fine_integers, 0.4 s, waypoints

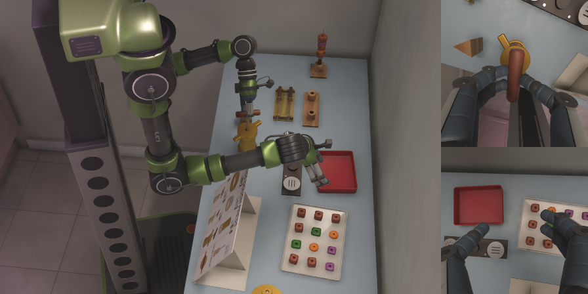R 553 -180 943, 49 -8 -87, -17 -99 0, 74, tips 0 -46 145, 12 45 147, -12 45 146. L 383 101 954, 0 1 -100, -6 -100 -1, 13, tips 0 15 144, 12 -15 146, -12 -15 145. Base. Camera 88 -1247 2409, 9 64 -76, 98 -18 -3
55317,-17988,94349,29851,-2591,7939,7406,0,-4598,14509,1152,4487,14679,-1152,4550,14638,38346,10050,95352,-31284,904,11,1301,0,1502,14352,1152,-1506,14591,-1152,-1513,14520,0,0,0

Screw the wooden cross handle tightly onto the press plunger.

55148,-17995,94414,29849,-2592,7951,7440,0,-4607,14477,1151,4510,14709,-1152,4553,14638,38228,9917,95616,-27984,-14011,46,0,0,-1466,12710,1152,916,13472,-1151,875,13373,-1,0,-2
